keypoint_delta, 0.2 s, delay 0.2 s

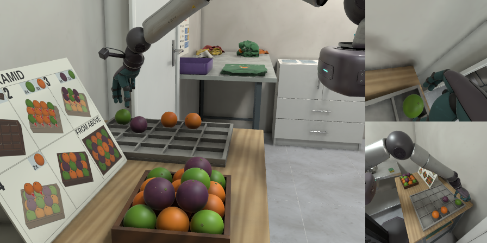R -199 275 1243, 0 100 -1, -50 1 87, 65, tips 15 7 125, 24 87 126, 6 87 126, -10 40 66, -21 39 59. Base. Camera 1205, 0 27 96, 100 -1 0

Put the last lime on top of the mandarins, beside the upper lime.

R500520498502500496498500504t500500500i500500500m500500500r500500500l500501500 B500500500
